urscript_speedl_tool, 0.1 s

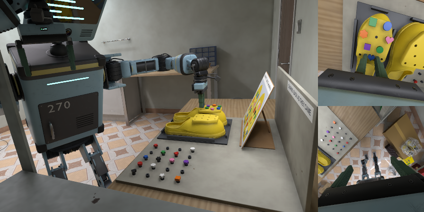R -317 32 608, 0 100 0, -78 0 -62, 110. L 197 316 1054, 1 100 0, -39 0 -92, 22. Base. Camera 440, -3 28 96, 100 10 0

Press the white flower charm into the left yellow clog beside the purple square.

speedl(in_tool([0.000, 0.000, 0.000, 0.00, 0.00, 0.00]), a=5) # right
rq_move(0) # right
speedl(in_tool([-0.015, 0.073, -0.050, 0.00, 0.00, 0.00]), a=5) # left
rq_move(177) # left
set_base([0.000, 0.000, 0.00])
